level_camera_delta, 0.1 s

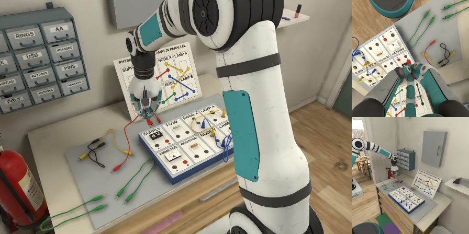R -91 545 684, 0 100 0, -66 0 75, 4, tips 0 -6 149, 10 -1 147, 5 10 148, -7 10 148, -11 -2 148. Base. Camera 811, 1 63 77, 100 -1 0

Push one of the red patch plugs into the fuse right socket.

R531521525501495500496t500509495i496498498m498494497r503495497l506500497 B500500500
